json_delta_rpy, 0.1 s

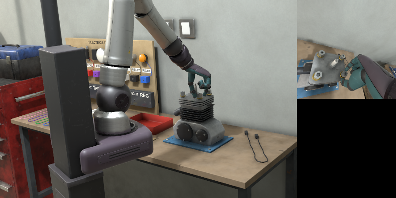R 491 103 1019, -1 0 -100, 97 -23 -1, 15, tips 15 26 124, 15 68 125, 6 44 74, -10 41 66, -22 39 59. Base. Camera -523 -1169 1451, 50 82 -26, 84 -54 -7

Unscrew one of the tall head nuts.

{"arm": {"position": {"x": 0.0, "y": -0.1, "z": 0.5}, "rotation": {"roll": -0.2, "pitch": -0.1, "yaw": -11.2}}}
